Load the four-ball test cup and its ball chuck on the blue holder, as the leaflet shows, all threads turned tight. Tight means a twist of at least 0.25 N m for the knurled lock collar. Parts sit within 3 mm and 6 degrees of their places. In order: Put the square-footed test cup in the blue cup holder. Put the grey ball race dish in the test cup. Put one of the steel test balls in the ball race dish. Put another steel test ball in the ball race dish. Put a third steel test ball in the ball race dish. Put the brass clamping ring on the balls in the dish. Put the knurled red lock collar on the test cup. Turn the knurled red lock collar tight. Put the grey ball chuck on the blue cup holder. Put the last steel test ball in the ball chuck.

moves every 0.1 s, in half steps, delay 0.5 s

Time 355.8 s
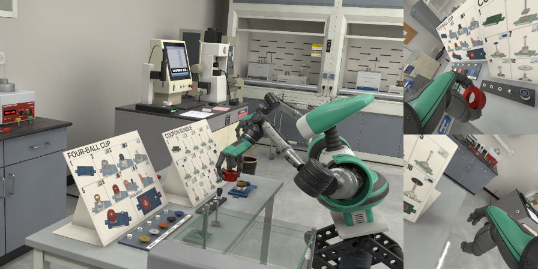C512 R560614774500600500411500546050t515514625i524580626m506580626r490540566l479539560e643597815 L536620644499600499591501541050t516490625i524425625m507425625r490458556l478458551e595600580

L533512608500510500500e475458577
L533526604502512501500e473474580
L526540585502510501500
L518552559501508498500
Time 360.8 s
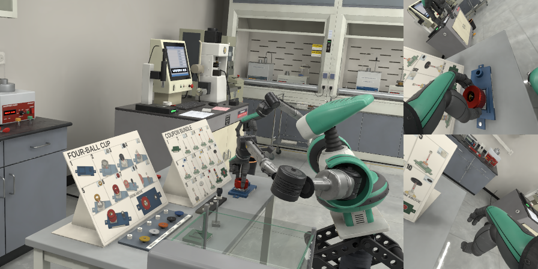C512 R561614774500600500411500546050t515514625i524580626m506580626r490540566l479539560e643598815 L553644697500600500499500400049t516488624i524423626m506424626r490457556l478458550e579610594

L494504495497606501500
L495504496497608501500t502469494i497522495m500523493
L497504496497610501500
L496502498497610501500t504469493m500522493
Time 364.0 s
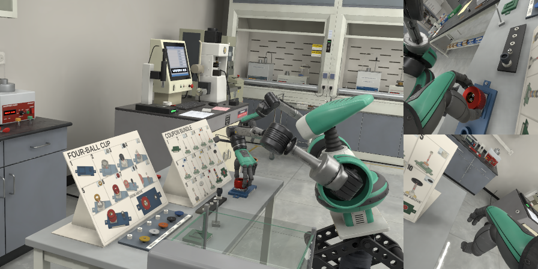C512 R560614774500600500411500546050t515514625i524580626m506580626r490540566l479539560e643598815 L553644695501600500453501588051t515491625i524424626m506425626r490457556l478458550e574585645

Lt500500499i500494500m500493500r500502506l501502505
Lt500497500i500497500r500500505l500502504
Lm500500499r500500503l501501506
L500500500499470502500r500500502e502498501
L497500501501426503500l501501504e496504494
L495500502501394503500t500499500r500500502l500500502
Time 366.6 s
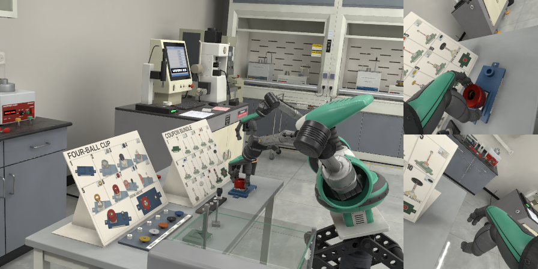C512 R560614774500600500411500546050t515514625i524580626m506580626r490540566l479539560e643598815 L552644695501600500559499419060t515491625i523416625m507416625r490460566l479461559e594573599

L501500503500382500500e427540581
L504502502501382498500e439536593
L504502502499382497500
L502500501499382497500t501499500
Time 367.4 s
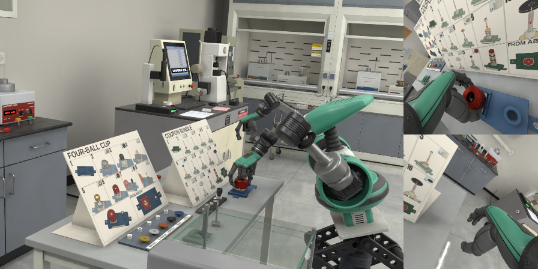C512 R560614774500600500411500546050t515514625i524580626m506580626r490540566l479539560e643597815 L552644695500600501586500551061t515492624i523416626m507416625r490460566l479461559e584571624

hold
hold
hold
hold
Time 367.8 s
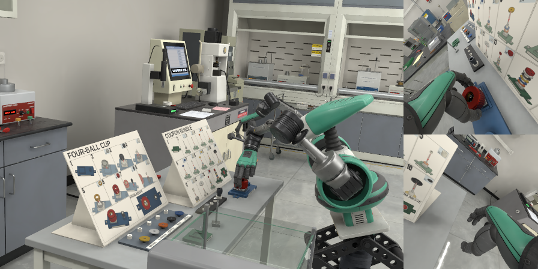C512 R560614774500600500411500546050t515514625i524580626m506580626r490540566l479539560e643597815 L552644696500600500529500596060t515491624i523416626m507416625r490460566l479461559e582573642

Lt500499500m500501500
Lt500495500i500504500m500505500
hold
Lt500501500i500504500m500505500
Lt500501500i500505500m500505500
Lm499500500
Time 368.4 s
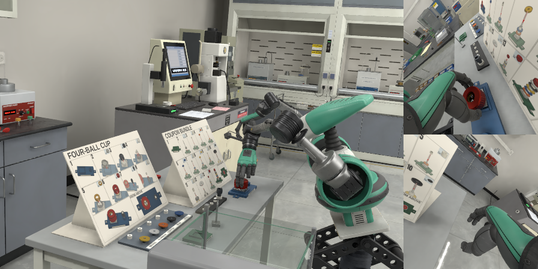C512 R560614774500600500411500546050t515514625i524580626m506580626r490540566l479539560e643597815 L552643695500600500520500598060t515491624i523416626m507416625r490460566l479461559e582573644

L500502500t500490499i500503499m500503499r500500499
Lt501476497i499508499m500509498r500500497l500500498
L500502500t503465493i499514498m500515496
L500504500i499515498m499515496r500500497l501500497
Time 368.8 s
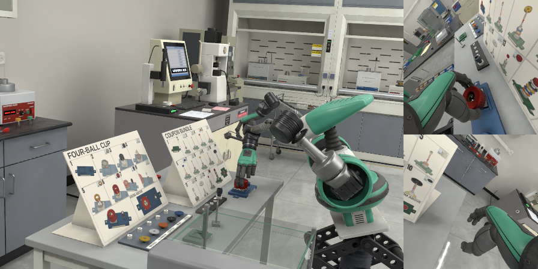C512 R560614774500600500411500546050t515514625i524580626m506580626r490540566l479539560e643597815 L552643695500600500520500598055t515490625i523420626m507420625r490460566l479461559e582573644

Lt503466492i499518497m499518496r500500497
Ll501499498
Lr500500497l500500498
L500502500500530500500m500517495l500500498
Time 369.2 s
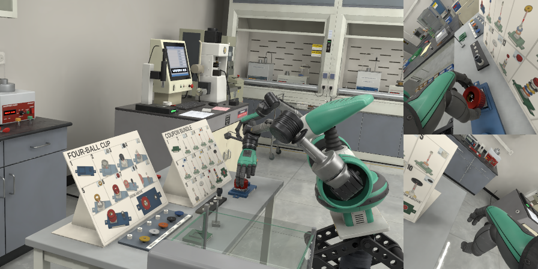C512 R560614774500600500411500546050t515514625i524580626m506580626r490540566l479539560e643597815 L552643696500600500520500598051t515488624i523421625m507422625r491460564l479461558e582573644

L498502499500570500500t503465491r499500497l500500498
L498502499500598500500
L500500500500606500500r500499498l500499498
L500500500500608500500
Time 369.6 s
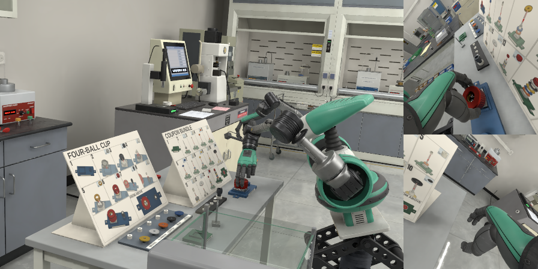C512 R560614774500600500411500546050t515514625i524580626m506580626r490540566l479539560e643597815 L552643695500600500520500598050t515487624i524422626m506422625r491460561l479460555e582573644

L498502499500608500500
L499502497500606500500r499499499l500499499
L499502497500606500500
L499502497500606500500
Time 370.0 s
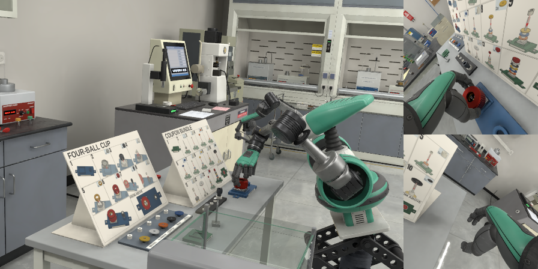C512 R560614774500600500411500546050t515514625i524580626m506580626r490540566l479539560e643597815 L552644696500600500565500576050t515487624i524422626m506422625r490460558l479460553e582572637

L499504497500606500500r500498499
L500504496500606500500
L498504495500606500500
L498506495500606500500
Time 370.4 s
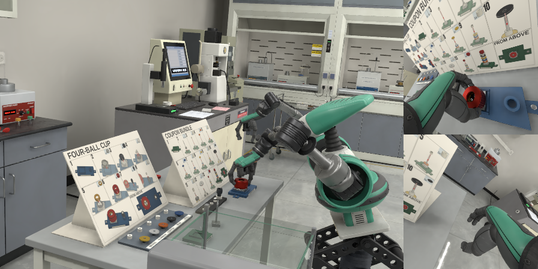C512 R560614774500600500411500546050t515514625i524580626m506580626r490540566l479539560e643597815 L552644696501600500600499510050t516487624i524422626m506423625r490459557l478459551e583575617

L498506495500606500500
L496506494499606497500t499467492
L496506494499606497500
L498506495499606497500
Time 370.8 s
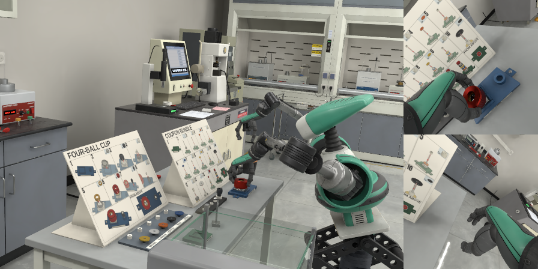C512 R560614774500600500411500546050t515514625i524580626m506580626r490540566l479539560e643597815 L553644696500600499578499438050t517487624i524421626m506422625r490457556l478458551e584587598

L498506495499606497500
L498506495497606496500t499468492i497520496
L497506496497608496500
L497506496497608496500
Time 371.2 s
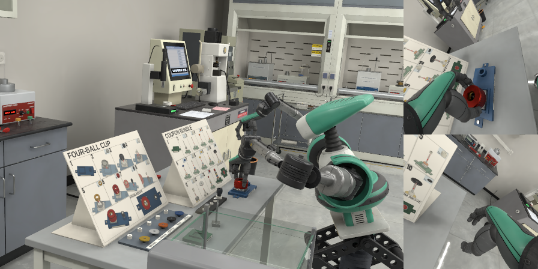C512 R560614774500600500411500546050t515514625i524580626m506580626r490540566l479539560e643597815 L553643696499600499514500401050t518486624i525420626m506421625r490457556l478458551e582599592

L497506496498608499500
L499506497498608499500
L499504497496608498500
L499504497496608500500
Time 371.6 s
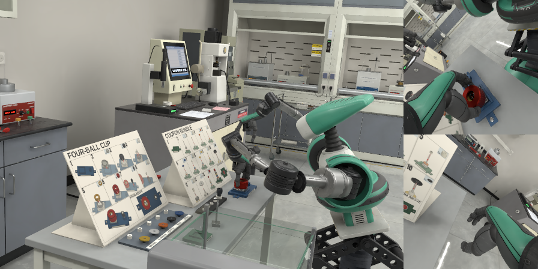C512 R560614774500600500411500546050t515514625i524580626m506580626r490540566l479539560e643597815 L553643696499600500443500418050t516485624i524420626m506421625r490457556l478458551e574608603

L500502500497608501500
L501502498497608501500
L499500497497606501500
L499498497497598501500
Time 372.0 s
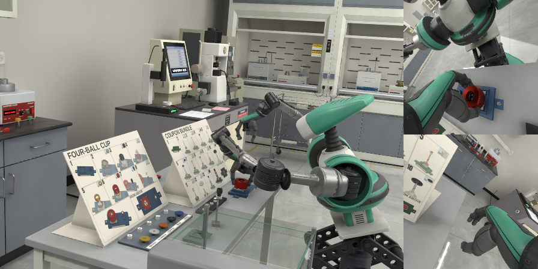C512 R560614774500600500411500546050t515514625i524580626m506580626r490540566l479539560e643597815 L552643696500600502402500481050t514485624i523420625m506421625r490457556l478458551e567612622

L498500499497564501500
L499500497500530500500
hold
L498500499500502500500
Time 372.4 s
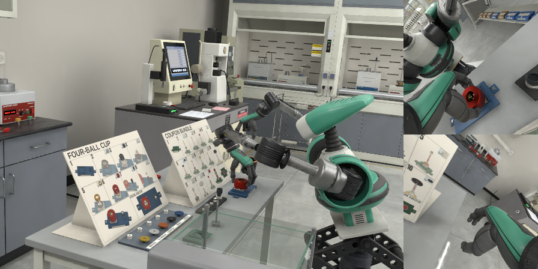C512 R560614774500600500411500546050t515514625i524580626m506580626r490540566l479539560e643597815 L552643696500600501416500554050t514486624i523421625m506422625r490457556l478458551e569596638

L500500500t504466492i499517497
hold
Le506488505
Lt503475496i499512498m500512497
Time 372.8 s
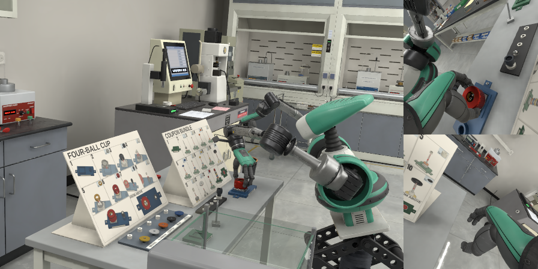C512 R560614774500600500411500546050t515514625i524580626m506580626r490540566l479539560e643597815 L552643696501600500443500582050t513487624i523422625m506422625r490457556l478458551e574586645

Lt501493500i499504500m500504500
Lt500501500i500499500m500499500
Lt500501500i500498500
Lt500501500i500498500m500498500
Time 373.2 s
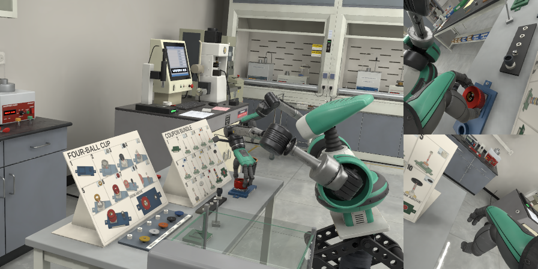C512 R560614774500600500411500546050t515514625i524580626m506580626r490540566l479539560e643597815 L552644696501600500444500583050t513487624i524422625m506422625r490457556l478458551e574586645

Lt500501500i500498500m500498500
Lt501505500i500495500m500494500r500501502l500501501
Lt501503500i500496500r500502504l501502503
Lt501501500i500498500m500498500r500501503l501502505
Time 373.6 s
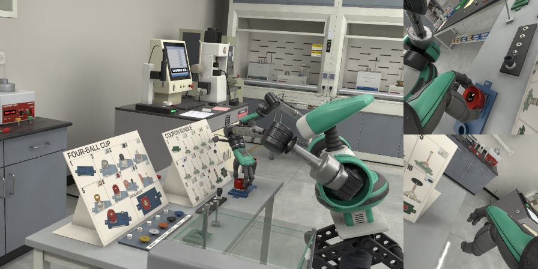C512 R560614774500600500411500546050t515514625i524580626m506580626r490540566l479539560e643597815 L552644695501600500444500583054t513490624i524420625m506420625r490457556l478458551e575584645

Lt501498500r500501506l500500504
L500500500500490500500l500500503
L500500500500448500500r500500504
L501500498500408500500r500500502l500500502
L499500497500386500500r500500502
L499500497500382500500e486526427
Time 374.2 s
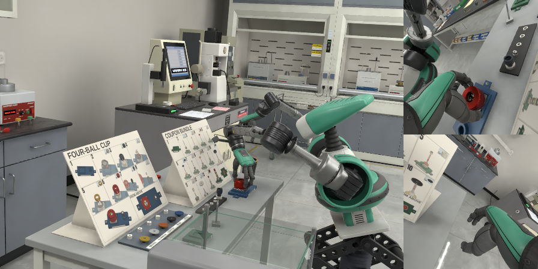C512 R560614774500600500411500546050t515514625i524580626m506580626r490540566l479539560e643597815 L552644695501600500443500582063t514493624i524416625m506415625r490459559l479460554e575584645

L499500497503382499500l501500501e487530410
L499500497503382499500r500501501e491542392
Re500500500 L501498498502382501500l501501501e502552384
L501498498502382501500
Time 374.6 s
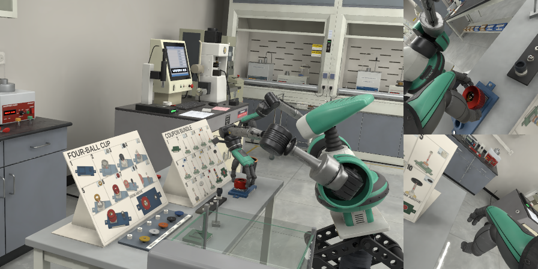C512 R560614774500600500411500546050t515514625i524580626m506580626r490540566l479539560e643597815 L552644696500600500420500559061t515491624i524416625m506416625r490459564l478460557e573586643

L499498497502382501500
L498496499502382501500e549480404
L500498500502382501500
L500496500504384502500e563450437
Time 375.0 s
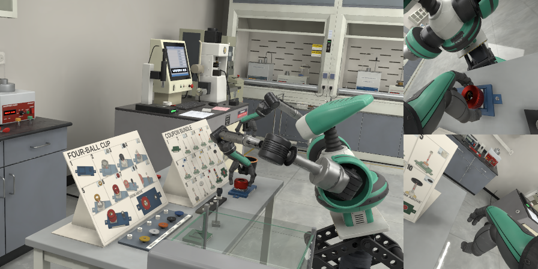C512 R560614774500600500411500546050t515514625i524580626m506580626r490540566l479539560e643597815 L552644696500600500402500480061t515491624i524416625m506415625r490459566l479460559e571592626

L501498498504390502500
L500496500504398502500i499502500e565416489
L502494501502408501500
L504496502502416501500i500501500
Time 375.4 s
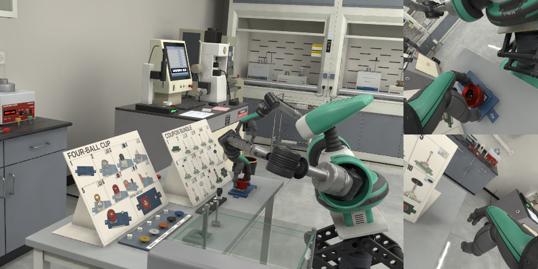C512 R560614774500600500411500546050t515514625i524580626m506580626r490540566l479539560e643597815 L552644695500600498449499414062t515491624i524415625m506415625r490460566l479461559e577595604

L504498502500420500500e547422546
L502498501500418500500e523450544
L500500500500414500500e501474540
L499498502502408501500e482490547
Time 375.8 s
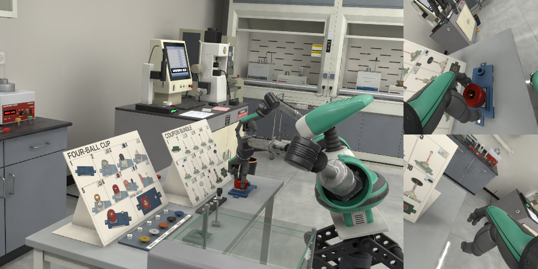C512 R560614774500600500411500546050t515514625i524580626m506580626r490540566l479539560e643598815 L552644695501600500525499403061t515491624i524415625m506415625r490460566l479461559e589582596

L501500503500398500500e461504559
L501498503500388500500e440520571
L501500503500382500500e427538581
L502502501500382500500e435540591
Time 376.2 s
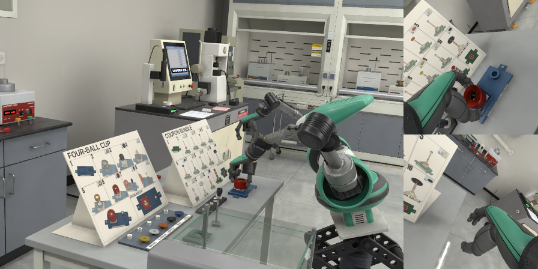C512 R560614774500600500411500546050t515514625i524580626m506580626r490540566l479539560e643597815 L552644695501600500575499434060t515491624i524416625m506415625r490460566l479461559e598567604

L502504501501382498500
L502500501501382498500
L504500502499382497500t501499500e492506591
L504502500499388497500e498506579
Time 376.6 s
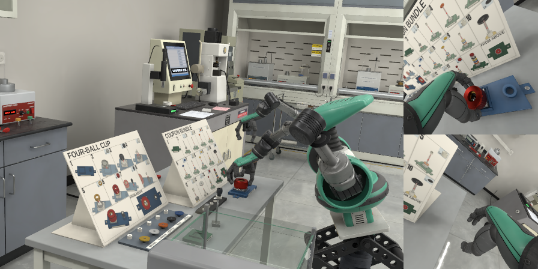C512 R560614774500600500411500546050t515514625i524580626m506580626r490540566l479539560e643597815 L552644695500600500600500499060t515491624i524416625m506415625r490460566l479461559e591567615

L502500501499416497500
L500498500501448498500
L501498498501476498500
hold
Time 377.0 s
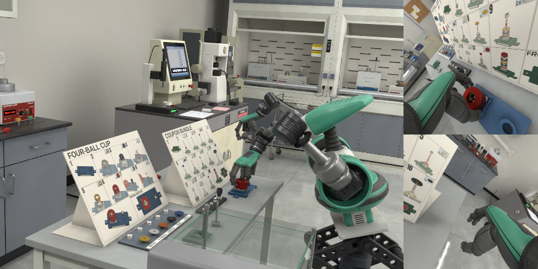C512 R560614774500600500411500546050t515514625i524580626m506580626r490540566l479539560e643598815 L552643695499600501568500573061t514492624i524416625m506416625r490460566l479461559e582573633

hold
hold
L500500500500500500500t500497500i500503500m500503500
Lt500495500i500505500m500505500
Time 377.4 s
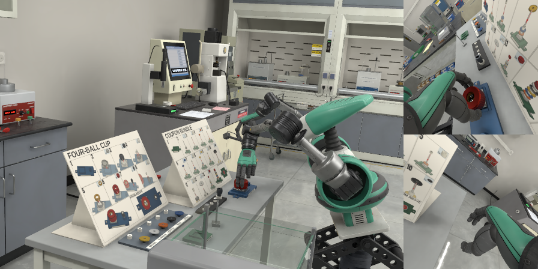C512 R560614774500600500411500546050t515514625i524580626m506580626r490540566l479539560e643598815 L552643696500600500513500599060t515491624i524416625m506416625r490460566l479461559e581574644

Li500505500m500505500
Lt499500500i500505500m500505500
Li500501500m500505500
Lt500492499i500503499m500503499
L502502501t501478497i499509499m500508498r500500497l500500498
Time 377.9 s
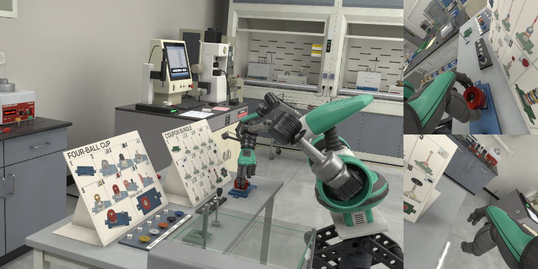C512 R560614774500600500411500546050t515514625i524580626m506580626r490540566l479539560e643598815 L552643695500600500510500600059t515491624i524417625m506416625r490460566l479461559e581575645

Lt502466493i499514498m500513496
L502504501t502466493i498515498m500515496r500500497l501500497
Lt502465492i498518497m500517496r500500497
L501502498r500500497l501499498
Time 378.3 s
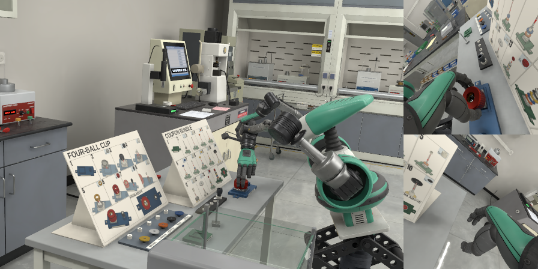C512 R560614774500600500411500546050t515514625i524580626m506580626r490540566l479539560e643598815 L552643695500600500509500600054t515490624i524421625m506421626r490460566l479461559e581575645

Lr500500497l500500498
L500502500500510500500r500500497l500500498
L500502500500546500500
L500502500500584500500r500499497l500499498
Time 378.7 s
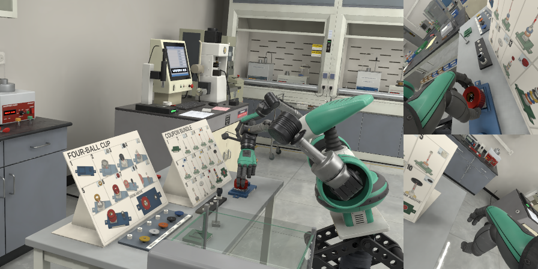C512 R560614774500600500411500546050t515514625i524580626m506580626r490540566l479539560e643598815 L552644696500600500509500600050t516487624i524422625m506421625r490460563l479461557e581575645

L501502498500604500500
L501502498500608500500
L501500498500608500500r499499499l500499499
L501500498499608502500
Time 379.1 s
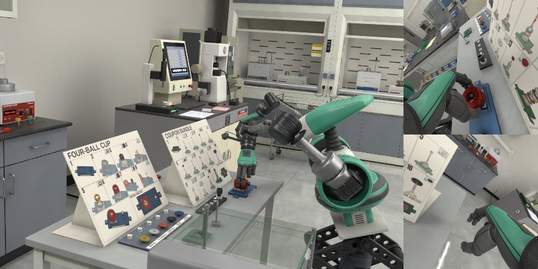C512 R560614774500600500411500546050t515514625i524580626m506580626r490540566l479539560e643598815 L552644696500600500512500599050t516487624i524423625m506422625r490460560l479461554e581575645

L501500498499608502500
L500502496500608500500r500498499l500499499
L500502496500608500500
L500502496500608500500
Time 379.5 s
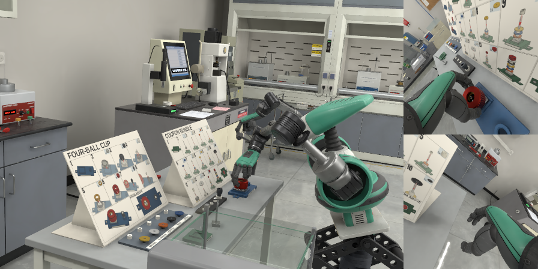C512 R560614774500600500411500546050t515514625i524580626m506580626r490540566l479539560e643598815 L552644696501600500570499572050t516487624i524423625m506422625r490460557l479460552e582573633

L498504495499608502500
L499504493500608500500
L499504493500606500500
L497506492500606500500t499466492m499517495
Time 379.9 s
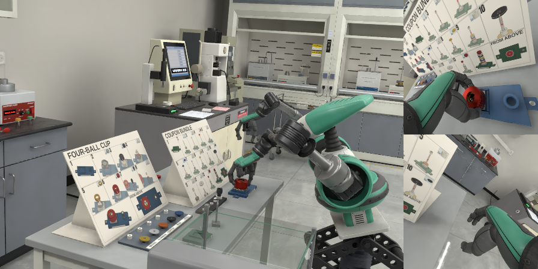C512 R560614774500600500411500546050t515514625i524580626m506580626r490540566l479539560e643598815 L552644696501600500600499504050t517487624i524423625m506422625r490458557l478458552e582578613

L496506494500606500500
L494506493501608498500
L494504493501608498500
L494506493501608498500t498467492
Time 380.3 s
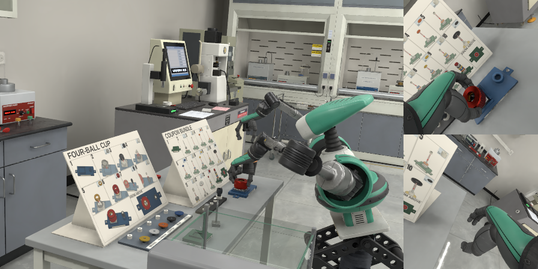C512 R560614774500600500411500546050t515514625i524580626m506580626r490540566l479539560e643598815 L553644696501600499574499433050t518487624i524422626m506422626r490457556l478458551e584591596

L495506496500608500500
L495506496500608500500
L495506496498608499500
L496504498498608499500
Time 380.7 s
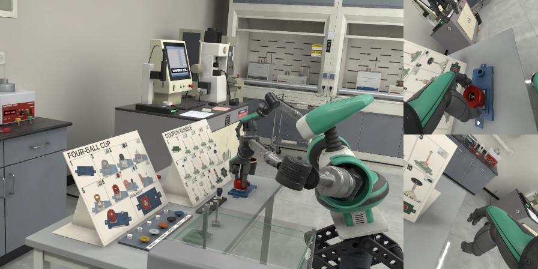C512 R561614774500600500411500546050t515514625i524580626m506580626r490540566l479539560e643598815 L553643696500600499508499400050t518486625i524421626m506421626r490457556l478458551e581602594

L496504498498608499500
L498504499500606500500
L500504500499608502500
L500504500499610502500
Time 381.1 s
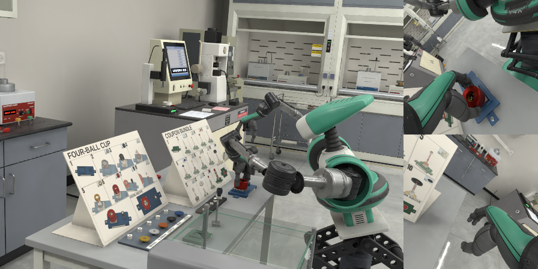C512 R560614774500600500411500546050t515514625i524580626m506580626r490540566l479539560e643598815 L553643696500600500437500422050t516485624i524421626m506420626r490457556l478458551e572610606

L500502500497610501500
L500500500497606501500
L500500500499596502500
L500500500500580500500
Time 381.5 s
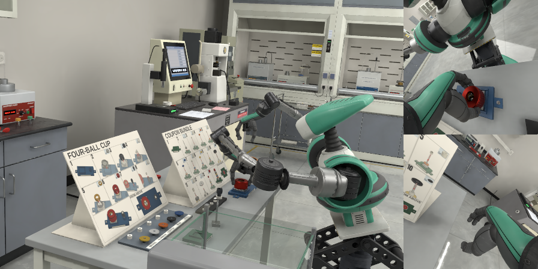C512 R560614774500600500411500546050t515514625i524580626m506580626r490540566l479539560e643598815 L552643696500600501401500487050t514485624i524421626m505420626r490457556l478458551e566612626

L499502497500554500500
L501502498498526499500
hold
hold
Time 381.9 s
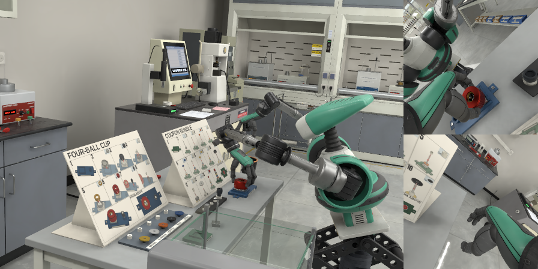C512 R560614774500600500411500546050t515514625i524580626m506580626r490540566l479539560e643598815 L552644696500600500419500559050t514486625i524422625m506421625r490457556l478458551e571591641

Lt501474495i499513498m500513497e507488503
Lt500491499i500505499m500505499
Lt500501500i500499500m500499500
Lt500501500i500498500
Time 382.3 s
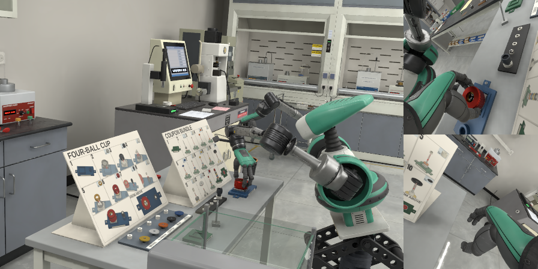C512 R560614774500600500411500546050t515514625i524580626m506580626r490540566l479539560e643598815 L552644696501600500449500586050t514487625i524422625m506421625r490457556l478458551e574585645

Lt500501500i500498500m500498500
Lt500501500i500497500m500497500
Lt500505500i500495500m500494500r500501501l500501501
L500498500t501503500m500496500r500503503l500500503
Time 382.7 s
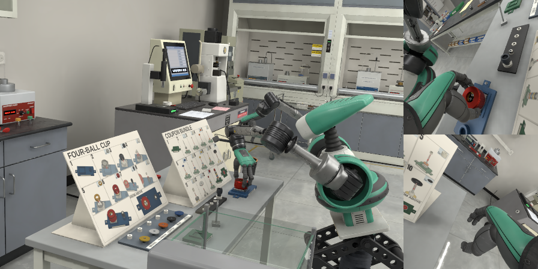C512 R560614774500600500411500546050t515514625i524580626m506580626r490540566l479539560e643597815 L552644695501600500449501586051t514488624i524422625m506421625r490457556l478458551e575584646

L500498500502492501500t501501500r500502506l500501504
L500500500501454503500t501498500m501500500r500501504l501502506
L500500500500412500500r500500503
L499500497500388500500r500500502l500500502
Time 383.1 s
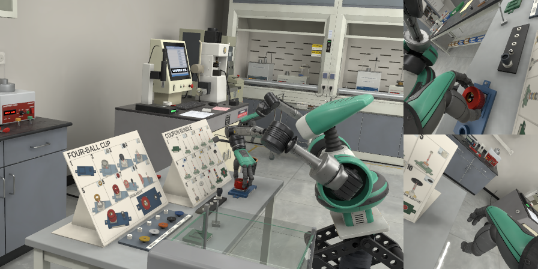C512 R560614774500600500411500546050t515514625i524580626m506580626r490540566l479539560e643597815 L552644695501600500449501586056t514490624i524420625m506419625r490457556l478458551e575584646

L499500497500382500500t500499500r500500502l500500502e484526435
L499500497500382500500r500500502
L499500497503382499500r500500502e491532401
L500498500503382499500r500500502l501501501e495548383
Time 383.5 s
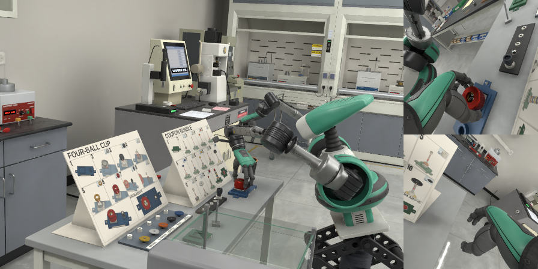C512 R560614774500600500411500546050t515514625i524580626m506580626r490540566l479539560e643597815 L552644696500600500439500579062t515493624i524416625m506415625r490460561l478459555e574584645

Re498500499 L499500497503382499500r500500502e507552382
L499500497502382501500m500501500
L499496497501382503500e547488396
L501496498502382501500
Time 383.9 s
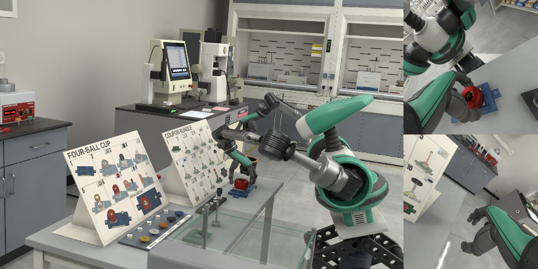C512 R560614774500600500411500546050t515514625i524580626m506580626r490540566l479539560e643598815 L552644695500600499400500510061t515491624i524416625m507415625r490460564l478460559e571589634

L500496500504384502500e560458429
L498498499503390504500i499502500m499502500
L500496500503396504500e564422477
L502496501502406501500
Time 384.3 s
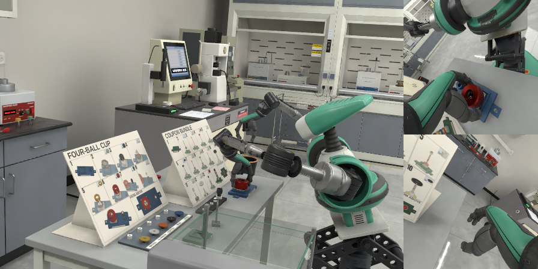C512 R560614774500600500411500546050t515514625i524580626m506580626r490540566l479539560e643598815 L552644695500600499426500433062t515491624i524415625m507414626r490460566l479461560e573597611

L504496502502416501500i500502500e562402529
L504498502500422500500i500501500m501499500e556408546
L503498499499422502500e537436544
L502498501500420500500i500499500e513466537
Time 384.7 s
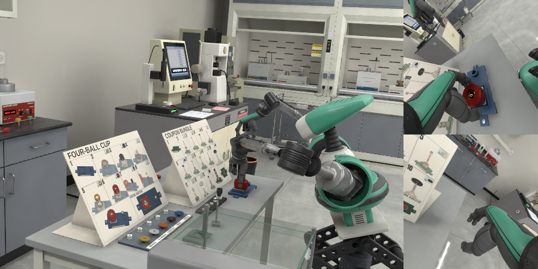C512 R560614774500600500411500546050t515514625i524580626m506580626r490540566l479539560e643598815 L552644695501600499499499400061t515491624i524415625m506415626r490460566l479461560e584589597

L500498500502416501500e495484540
L499498502502404501500e474496550
L501498503502392501500e452508564
L500500504500384500500e433526577
